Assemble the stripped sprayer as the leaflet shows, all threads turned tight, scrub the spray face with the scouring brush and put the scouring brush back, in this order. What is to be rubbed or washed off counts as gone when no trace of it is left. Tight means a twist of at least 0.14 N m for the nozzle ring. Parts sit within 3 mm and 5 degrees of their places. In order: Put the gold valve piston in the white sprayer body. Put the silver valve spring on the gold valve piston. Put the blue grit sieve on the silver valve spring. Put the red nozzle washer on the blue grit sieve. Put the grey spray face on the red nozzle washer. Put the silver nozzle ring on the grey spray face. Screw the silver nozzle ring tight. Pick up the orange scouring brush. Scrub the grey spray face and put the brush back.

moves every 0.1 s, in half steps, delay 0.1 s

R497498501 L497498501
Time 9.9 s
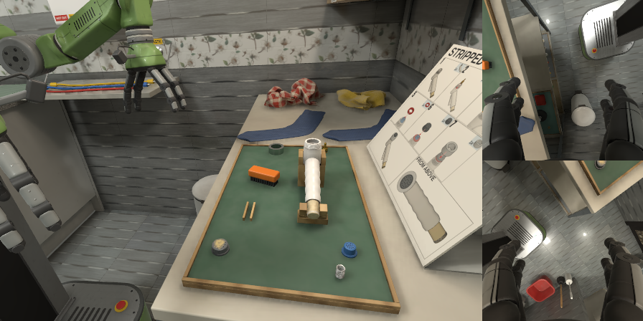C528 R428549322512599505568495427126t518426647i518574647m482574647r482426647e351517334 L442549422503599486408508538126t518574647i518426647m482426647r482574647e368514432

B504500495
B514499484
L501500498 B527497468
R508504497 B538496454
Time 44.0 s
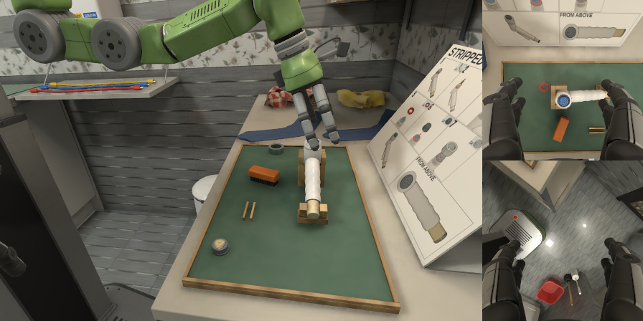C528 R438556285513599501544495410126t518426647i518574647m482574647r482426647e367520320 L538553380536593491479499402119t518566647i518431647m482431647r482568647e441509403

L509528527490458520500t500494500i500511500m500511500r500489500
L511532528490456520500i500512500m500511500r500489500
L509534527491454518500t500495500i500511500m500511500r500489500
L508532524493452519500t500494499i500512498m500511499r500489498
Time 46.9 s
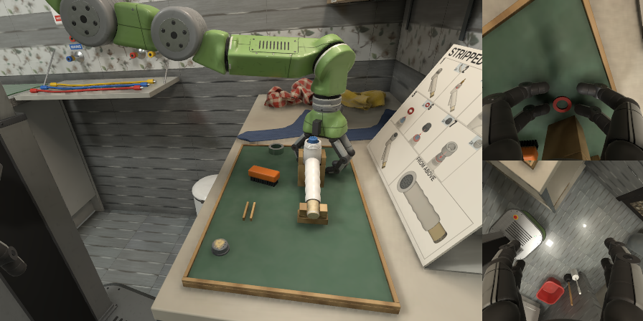C528 R438556286513599501544495410126t518426647i518574647m482574647r482426647e367520320 L544587397499600500576500435037t518526631i518474631m482474631r482526631e469507405

hold
hold
Lt500497500i500503500m500503500r500497500
Lt500495500i500505500m500505500r500495500
Lm500505500r500495500
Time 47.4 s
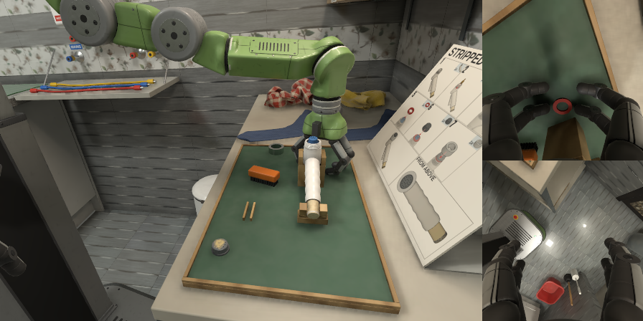C528 R438556286513599501544495410126t518426647i518574647m482574647r482426647e367520320 L544588397500600500576500435036t518526631i518474631m482474631r482526631e469507405

Lt500497500i500505500m500505500r500495500
L497500501t500498500i500505500m500505500r500495500
Lt500498500i500505500m500505500r500495500
Lt500497500i500505500m500500499r500500499
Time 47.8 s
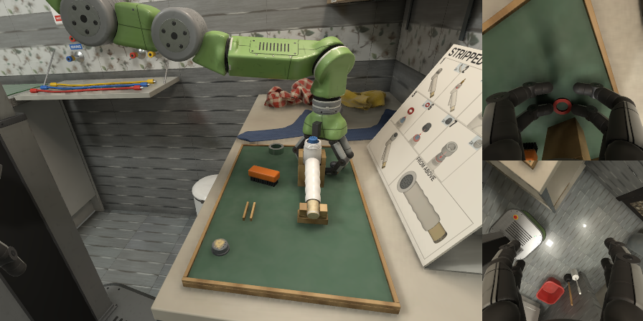C528 R438556286513599501544495410126t518426647i518574647m482574647r482426647e367520320 L544588397500600500576500435026t518521631i518480631m482479631r482521631e469507405

Lt500497500i500505500m500499500r500500499
Lt500496500i500505500
Li500505500
Lt500496500i500505500
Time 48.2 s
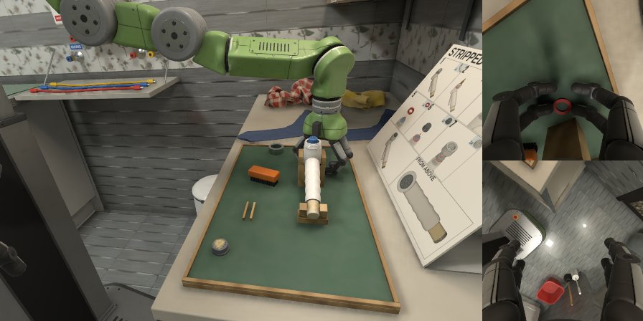C528 R438556286513599501544495410126t518426647i518574647m482574647r482426647e367520320 L544588397500600500576500435017t518518631i518485630m482479631r482521630e469507405

Li500505500
Lt500497500i500505500
Lt500497500i500505500
Lt500497500i500505500
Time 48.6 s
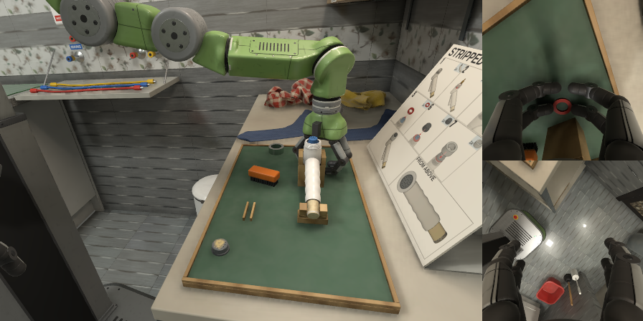C528 R438556286513599501544495410126t518426647i518574647m482574647r482426647e367520320 L544588397500600500576500435007t518514631i518491630m482479631r482521630e469507405

Lt500497500
Lt500497500
Lt500497500
Lt500497500
Lt500497500
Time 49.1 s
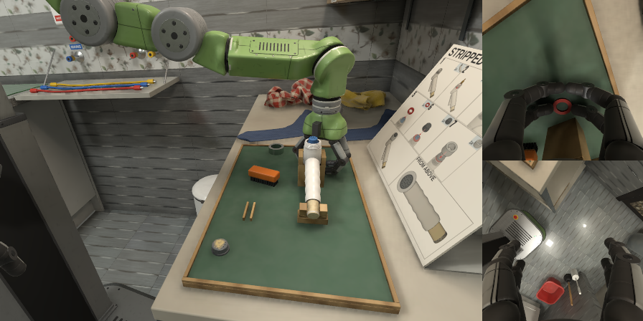C528 R438556286513599501544495410126t518426647i518574647m482574647r482426647e367520320 L544588397500600500576500435000t518510631i518495631m482479631r482521630e469507405

Lt500497500
Lt500497500
Lt500497500
Lt500496500
hold
Lt500500498i500504498m500504499r500497499
Lt500498497i500507496m500507497r500494498
hold
